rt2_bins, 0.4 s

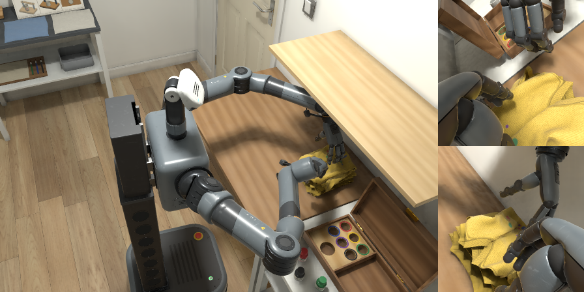R 543 -101 129, 13 9 -99, 81 56 16, 31, tips 17 23 124, 26 71 125, 6 70 125, -15 71 121. L 659 9 130, -1 14 -99, -14 98 14, 96, tips 17 13 122, 29 -103 124, 6 -107 125, -18 -107 121. Base. Camera -102 -918 1300, 22 66 -72, 96 -28 3

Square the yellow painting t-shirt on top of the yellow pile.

0 139 145 110 131 125 123 172 128 128 128 128 128 128 128 128 128 128 128 128 128 128 128 128 128 128 0 128 128 128 128 128 128 128 128 128 128 128 128 128 128 128
